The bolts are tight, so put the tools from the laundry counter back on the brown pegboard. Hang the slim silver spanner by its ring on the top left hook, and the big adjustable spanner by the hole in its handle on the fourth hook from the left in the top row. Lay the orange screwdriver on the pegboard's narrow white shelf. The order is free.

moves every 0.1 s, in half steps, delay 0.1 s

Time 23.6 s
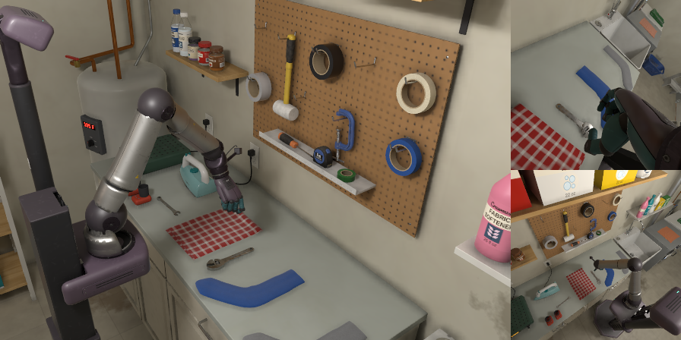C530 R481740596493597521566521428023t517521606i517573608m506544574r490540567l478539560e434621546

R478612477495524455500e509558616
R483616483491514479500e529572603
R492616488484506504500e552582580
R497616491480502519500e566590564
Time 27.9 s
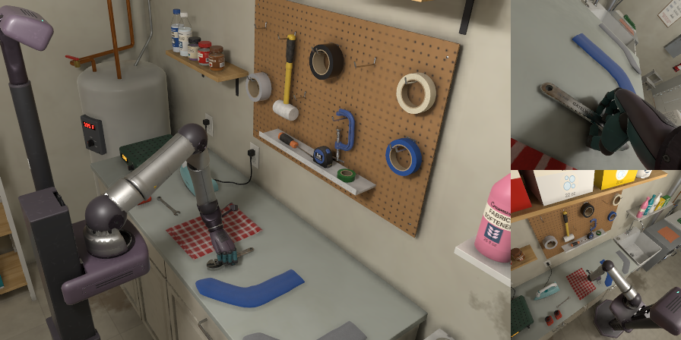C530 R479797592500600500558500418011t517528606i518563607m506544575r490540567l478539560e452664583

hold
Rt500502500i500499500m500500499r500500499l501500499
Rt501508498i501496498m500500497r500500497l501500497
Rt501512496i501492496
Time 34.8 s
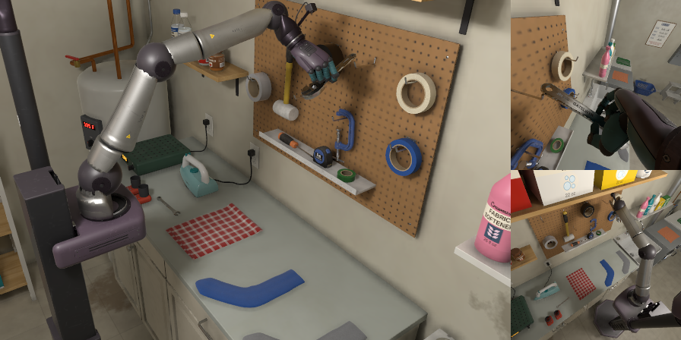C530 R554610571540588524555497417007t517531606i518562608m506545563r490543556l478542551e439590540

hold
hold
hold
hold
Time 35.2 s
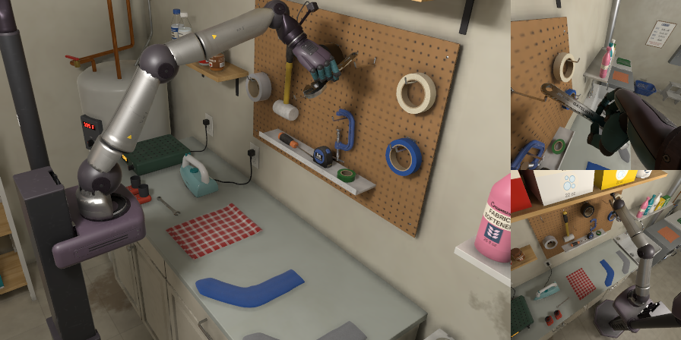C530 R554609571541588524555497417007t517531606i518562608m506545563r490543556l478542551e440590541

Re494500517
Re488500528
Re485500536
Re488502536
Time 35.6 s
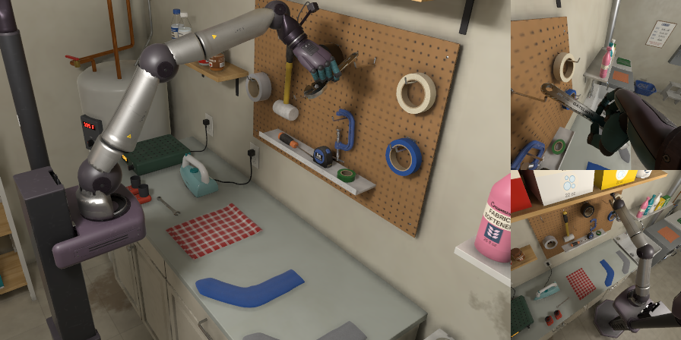C530 R555610571541588524555497417007t517531606i518562608m506545563r490543556l478542551e439590542

Re488504536
Re489506538
Re489508538
Re491508539
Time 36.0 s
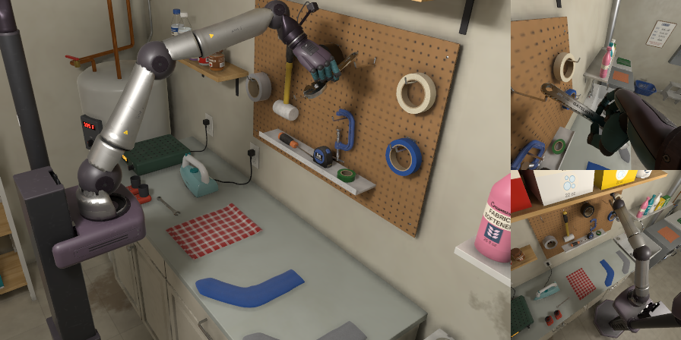C530 R555610571541588524555497417007t517531606i518562608m506545563r490543556l478542551e436590548

Re492510538
Re493512539
Re496514540
Re496516540
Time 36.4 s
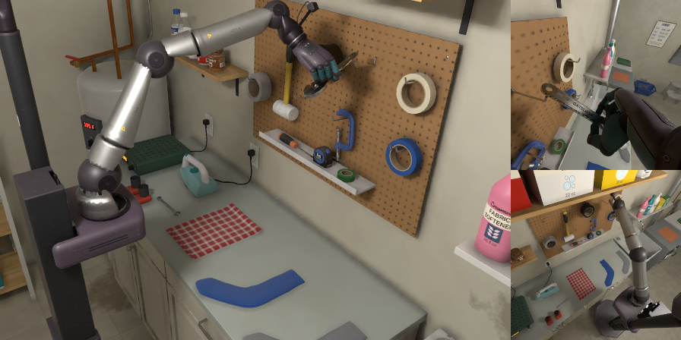C530 R555610571541588524556497417007t517531606i518562608m506545563r490543556l478542551e435592554

Re499518540
R499498499t502509496e499518540
R500508503e499516531
R504518507501500499500
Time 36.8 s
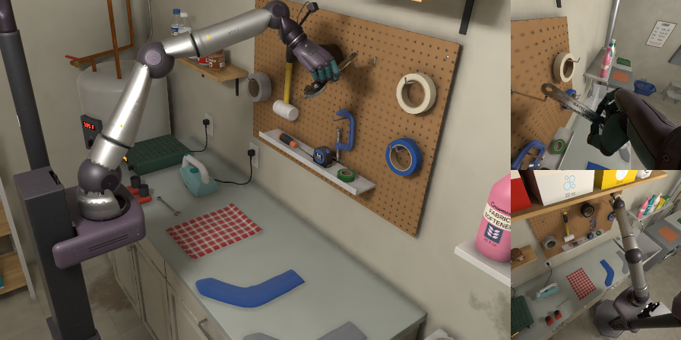C530 R555610571541588524555497417007t517531606i518562608m506545563r490543556l478542551e434594561

R507530510504500493500
R510534507507500490500
R510536507510500485500
R511536506512500483500
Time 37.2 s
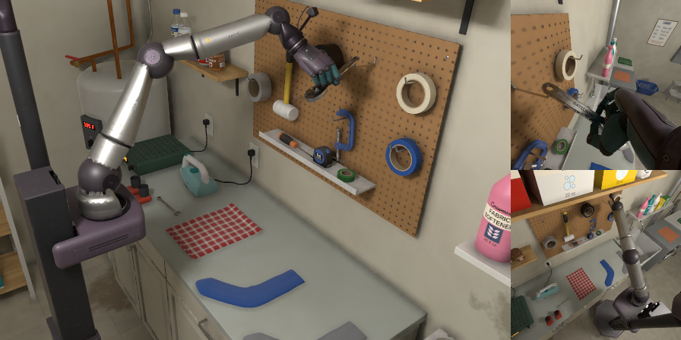C530 R556614573543586526556497417007t517531607i518561608m506545563r490543556l478542551e432595564

R513536507513500482500
R515534507513500479500
R518534510516500476500
R520534512519500471500
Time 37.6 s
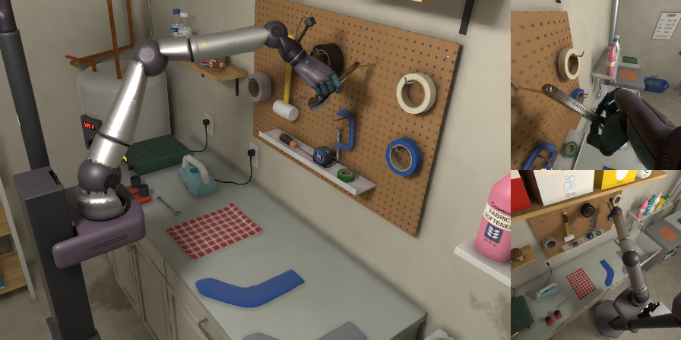C530 R559620575551580532555498417007t517531607i518561608m506545563r490543556l478542551e429594565

R520532512522500468500
R521532513523500467500
R522530512523500467500
R525528515523500467500
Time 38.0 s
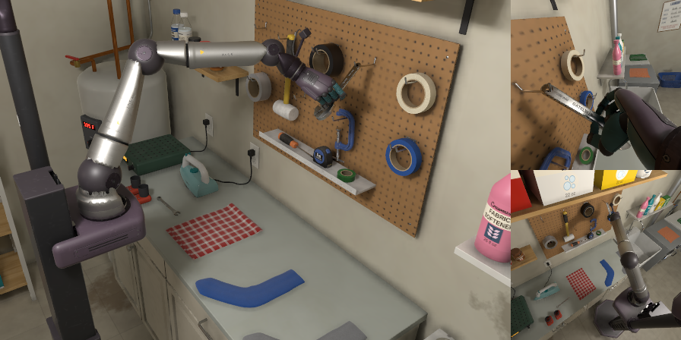C530 R563625578563566540555498417007t517531607i518561607m506545563r490543556l478542551e425594568

R526526516522500465500
R528522518522500465500
R529520519523500467500
R531516518523500467500
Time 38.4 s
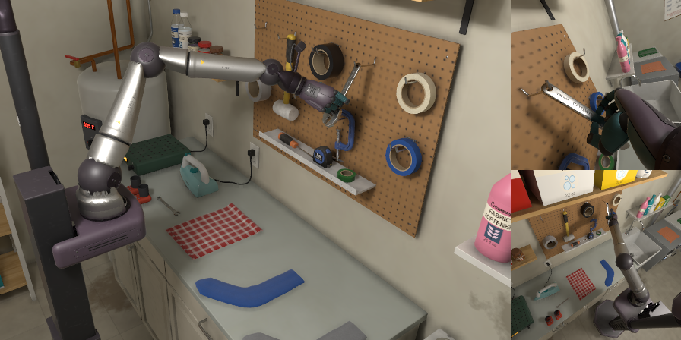C530 R568629581574547548555498416007t517531607i518561607m506545563r490543556l478542551e426599575

R535514519523500467500
R538512522522500465500
R545510527522500465500
R549508531522500465500
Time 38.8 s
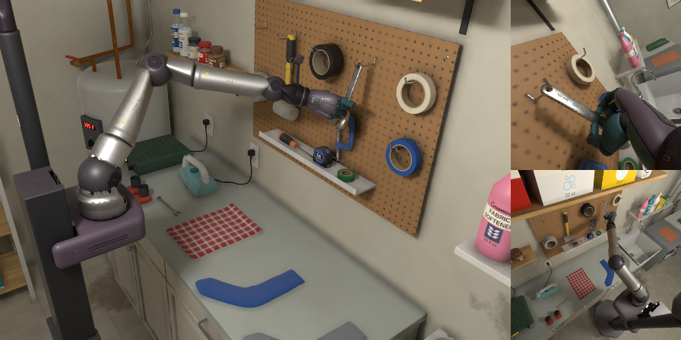C530 R575631585581526552555499416007t517531607i518561607m506545563r490543556l478542551e429610584

R547508529521500469500
R539508526518500475500
R525506518512500483500
R510504507507500490500
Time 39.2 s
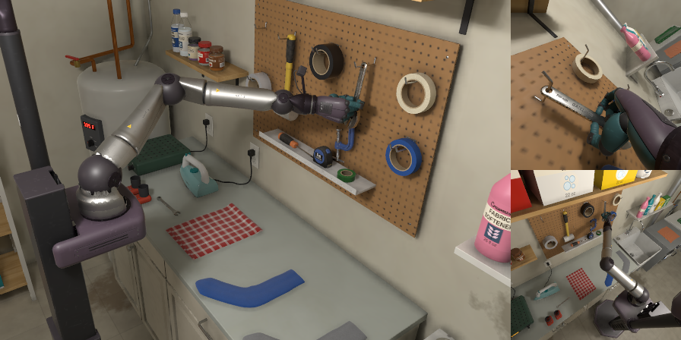C530 R583632591584505554554499416007t517531607i518561607m506545563r490543556l478542551e436628594

R501500499
hold
hold
hold
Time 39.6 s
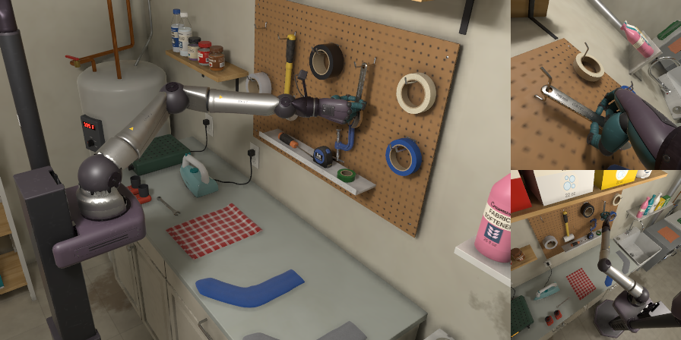C530 R584633592584500554554499416007t517531607i518561607m506545563r490543556l478542551e438635596

Rt501505498i501494497
Rt499500500i500499500
Rt500498500i500502500
Rt500495501i500504500
Rt500494500i499506499m500499503r500499502l500499501
Rt500494500m500499507r500500504l500500503
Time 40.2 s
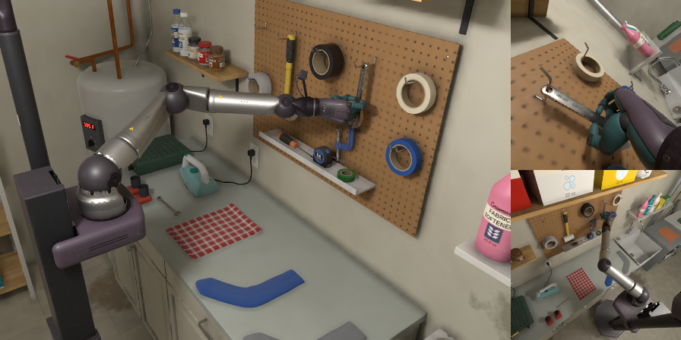C530 R584633592584500554554499416011t517529607i518564608m506545563r490543556l478542551e438635596

Rt500498499m500498507r500499503l500499503
Rm500499507r500498506l501498506
Rt500502499m500500505r500498505
Rr500500504l500500503
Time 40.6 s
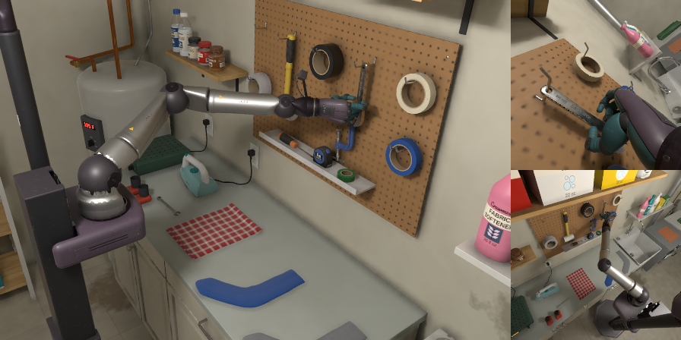C530 R584633592584500554554499416017t517524607i517569607m506543570r490542560l478540555e438635596

Rt500501500r500500502l500500502
Rm500500501r500500502
R490498490
R472498480l501500501
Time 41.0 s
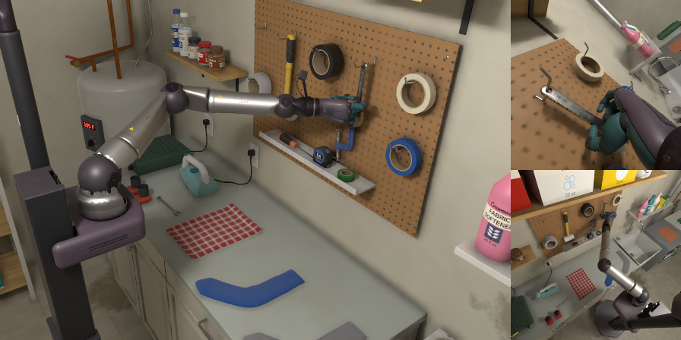C530 R584633592584500554554499416016t517525606i517569607m506543574r490541565l478539559e438635596

R450500465
R428502453
R412510440
R398518431497500500500e428440500
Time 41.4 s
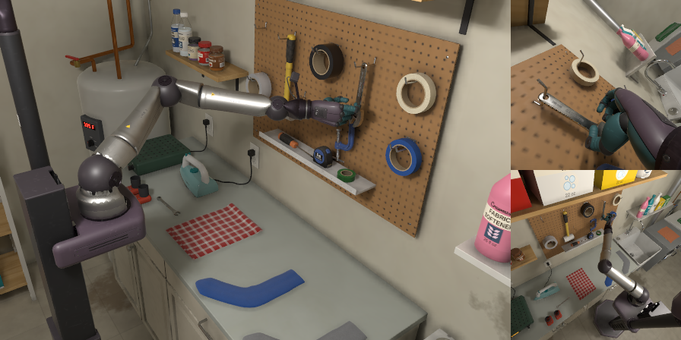C530 R576633587584500554554499416016t517525606i517569607m506543574r490541566l479539559e432629596

R387526425491498503500e425442497
R380530426486496502500e424444493
R376536439482494504500e421454495
R372546462476494504500
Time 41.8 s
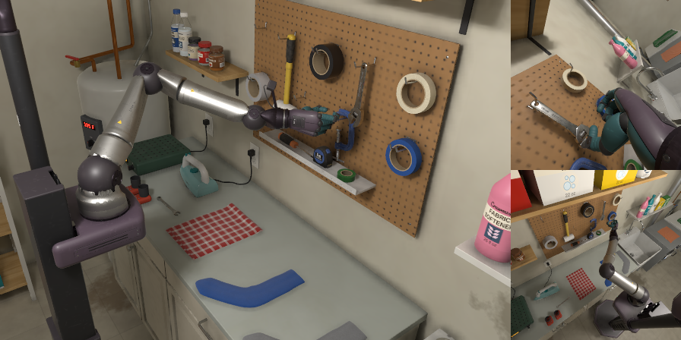C530 R558637575583503555555495417016t517525606i517569607m506543574r490541566l479539559e420619596

R373554491473492504500
R375560520472492505500
R382564544470490504500e394542537
R388566560469488505500e390560538
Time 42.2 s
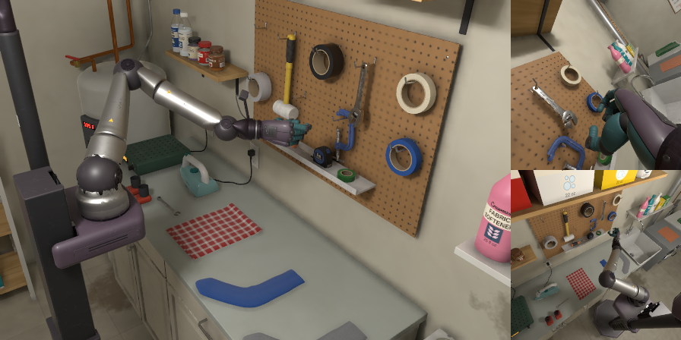C530 R537646575581514557559485421016t517526606i517569607m506543574r490541566l479539559e405616598

R395566570467488503500e387570536
R401564575467486503500e385572527
R403564578467486503500e386572517
R405564580467484503500e385572507
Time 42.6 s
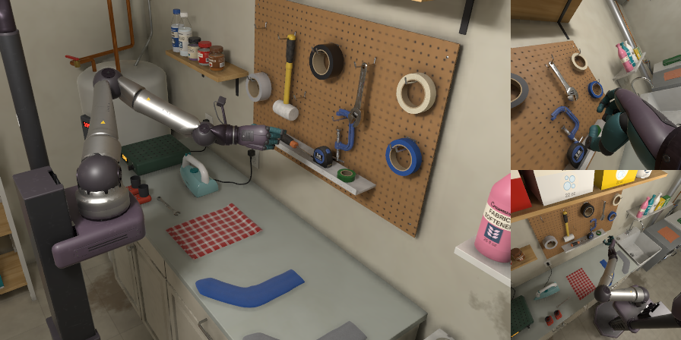C530 R520658587576526559565472429016t517525606i517569607m506543574r490541566l479539559e387626603

R405566580466482505500e387570497
R405566580466480505500
R405566580466480505500
R405566583466478505500
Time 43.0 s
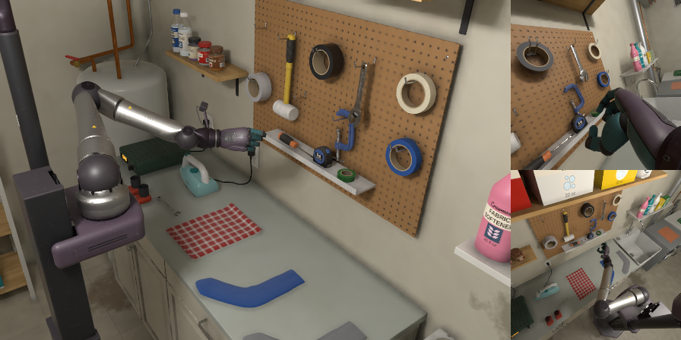C530 R504669600570540560572461442016t517526606i517569607m506543574r490541566l479539559e368638604

R405566583464478506500
R405566583464476506500e408540458
R406566581466474505500
R406566581467472506500
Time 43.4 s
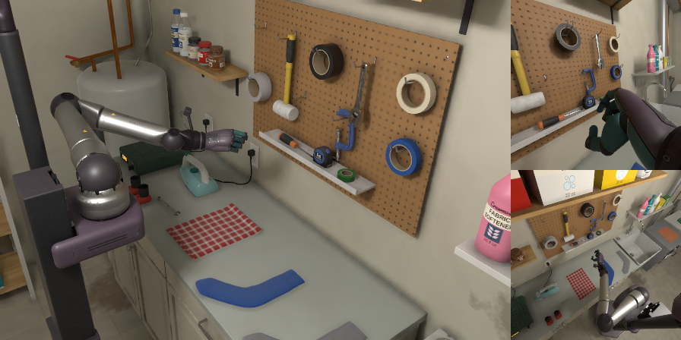C530 R488681614561553559579454460016t517526606i517569607m506543574r490541566l479539559e352646598

R406566581467472506500
R405566583470472506500
R405566583470472506500
R405566583470470506500
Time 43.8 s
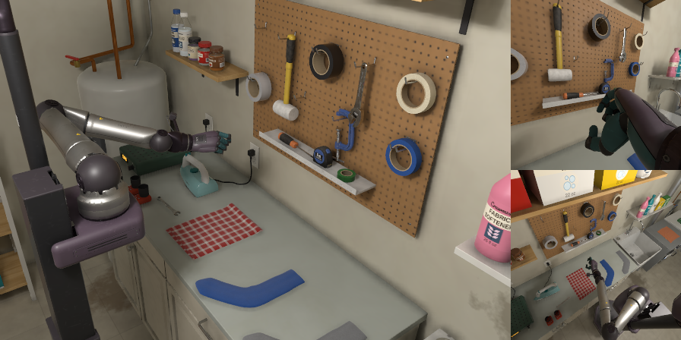C530 R472693628550566557585451482016t517526606i517569607m506543574r490541566l479539559e341649591

R408566583472470508500
R406568584473468506500
R408568583474470508500
R405568583477470508500
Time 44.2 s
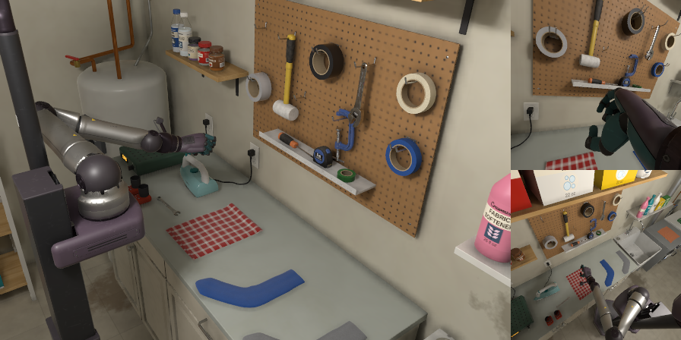C530 R456704642538576553588453504016t517525606i517569607m506543574r490541566l479539559e335649586

R405568583477470508500
R405566583480470508500
R408566583480470508500
R408568583481470509500
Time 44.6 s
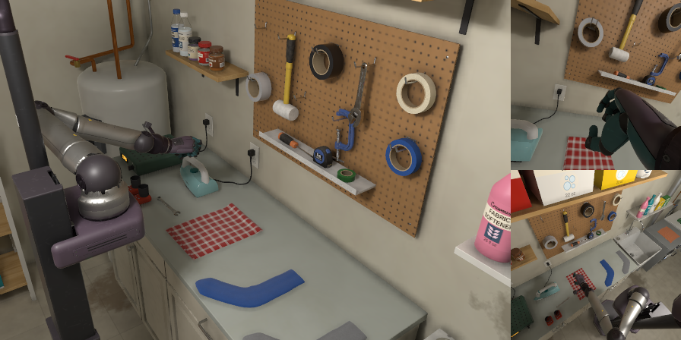C530 R440716656527584548587458525016t517526606i517569607m506543574r490541566l479539559e333647584

R410572580483470508500
R413578577486472508500
R419586572486474508500
R428594563488476508500
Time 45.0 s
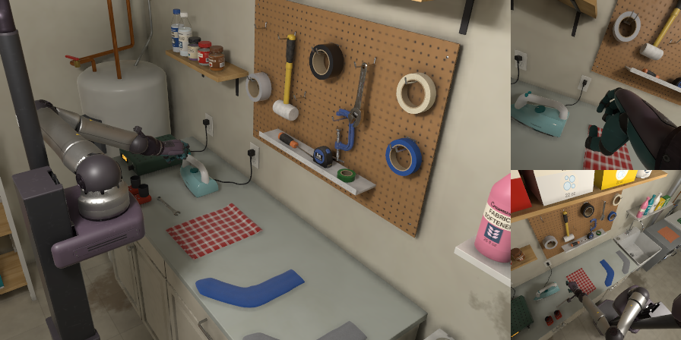C530 R424728669515589543583465543016t517526606i517569607m506543574r490541566l479539559e335647586

R439600555488478508500e518556527
R448608547490478507500e516570526
R458612537487482507500e526564530
R467616529483488505500e543548539
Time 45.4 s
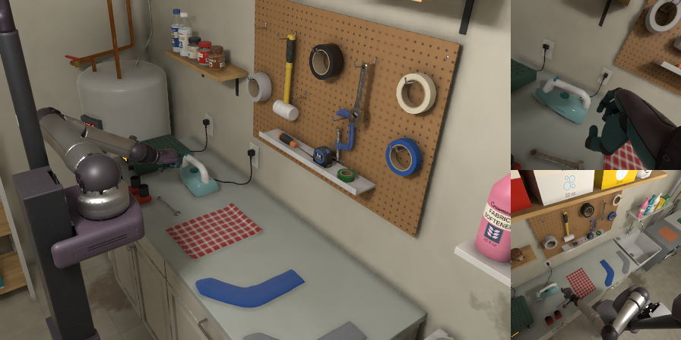C530 R414745679507592538578472555016t517526606i517569607m506543574r490541566l479539559e338655590

R477618522473492506500
R485620517463496505500
R493618513456498506500e606508565
R496616510455500505500e619516564
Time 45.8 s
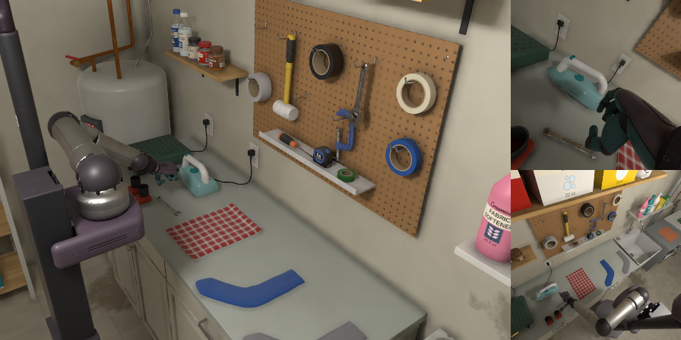C530 R410766682503597523577483562016t517526606i517569607m506543574r490541566l479539559e347661598

R498602507463500505500
R501586504473500504500
R501560501
R500534497493500501500
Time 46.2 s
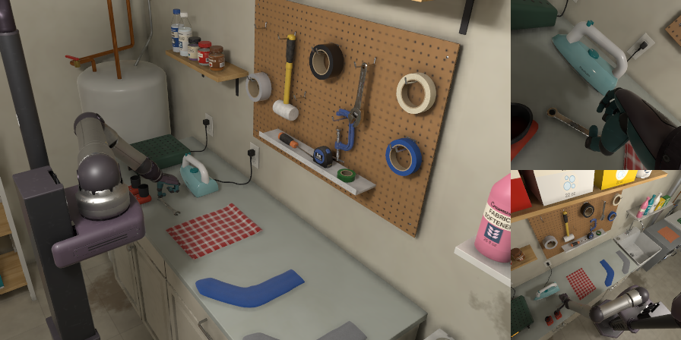C530 R410783683500600502577498564016t517526606i517569607m506543574r490541566l479539559e364665606

hold
hold
hold
hold
R499512496
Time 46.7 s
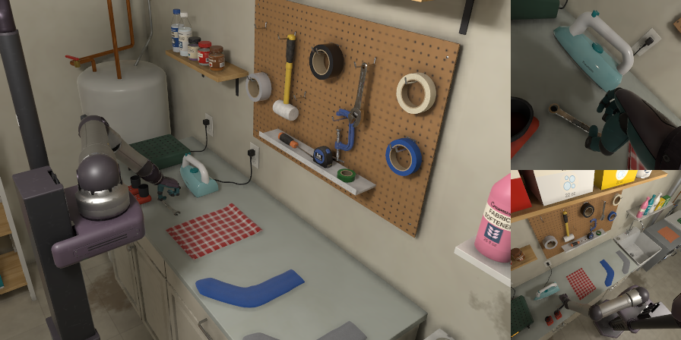C530 R410786683500600500577500564016t517526606i517569607m506543574r490541566l479539559e367669607

R497526494
R496542493
R496548490
R496544490500498500500
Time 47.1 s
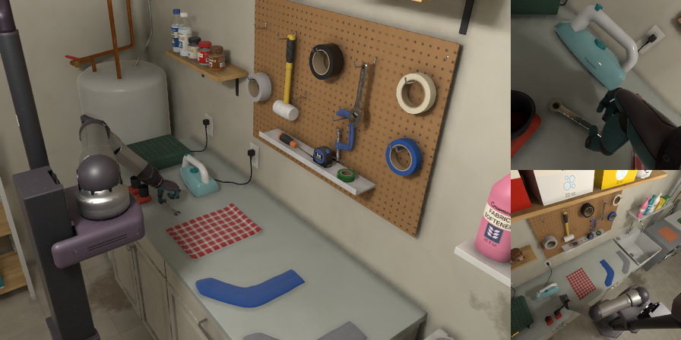C530 R409791682500600500577500564016t517526606i517569607m506543574r490541566l479539559e367672607

R497536491
R499526496
R499520496
R499510499
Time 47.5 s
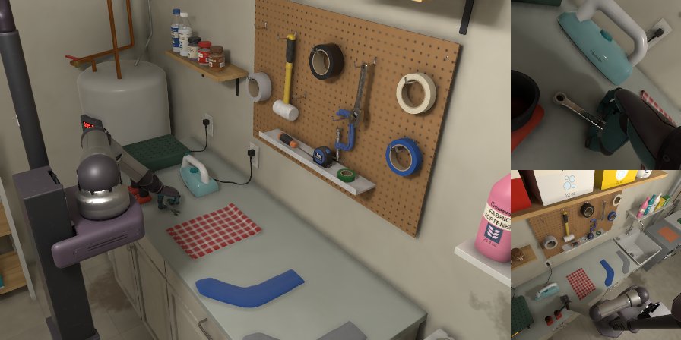C530 R409797681500600500576500565016t517526606i517569607m506543574r490541566l479539559e368678607

hold
R499504496i500500501
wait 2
Rt500505500i500496501
hold
